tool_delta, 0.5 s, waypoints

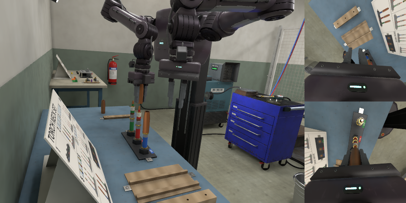R -37 219 856, -1 100 0, 76 1 65, 27. L 80 148 570, 0 100 0, -98 0 22, 20. Base. Camera 434, 2 25 97, 100 -8 0

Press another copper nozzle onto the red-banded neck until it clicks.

R499500549499500500473 L500500500 B500500500
